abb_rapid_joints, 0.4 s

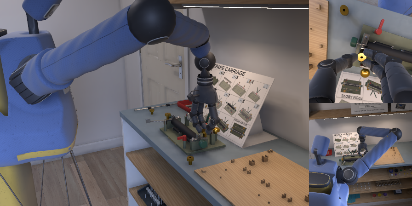R joints 122 44 -119 116 -75 18 45, 686 -256 95, 0 1 -100, -41 91 1, 13, tips 0 -18 176, 15 17 177, -15 17 178. Torso joints 587. Base. Camera 323 -1454 597, 13 94 -30, 99 -15 -5
MoveAbsJ [122.4,43.9,-119.1,116.3,-74.7,17.7,44.6], vmax, fine, tool0;
g_MoveTo 12.6;
Set_thumb [0.0,-18.1,175.5];
Set_index [15.2,16.6,177.0];
Set_middle [-15.2,17.3,178.1];
Set_torso [586.6];
Set_base [0.0,0.0,0.0];

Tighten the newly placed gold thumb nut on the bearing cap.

MoveAbsJ [120.3,44.7,-116.0,116.3,-77.0,16.8,89.7], vmax, fine, tool0;
g_MoveTo 0.1;
Set_thumb [0.0,-9.0,172.2];
Set_index [15.2,11.3,175.1];
Set_middle [-15.2,8.3,174.3];
Set_torso [587.7];
